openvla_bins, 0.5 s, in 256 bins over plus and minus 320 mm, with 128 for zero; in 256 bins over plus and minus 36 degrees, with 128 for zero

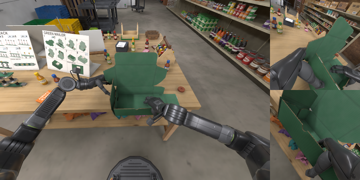R 89 121 607, -8 53 85, -42 -79 45, 96, tips 16 -8 123, 21 106 124, 5 106 125, -13 107 122, -28 104 102. L -123 -19 575, 86 46 22, -20 71 -68, 96, tips 14 11 122, 21 -112 120, 4 -101 126, -12 -104 122, -28 -100 105. Base. Head 0 46. Camera 1379, 0 -67 -75

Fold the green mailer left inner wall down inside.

128 128 128 128 128 128 222 128 128 128 128 128 128 128 128 128 128 128 128 128 128 128 128 128 128 129 129 128 255 128 127 129 128 129 129 128 129 128 128 129 128 128 128 129 128 128 128 128 128
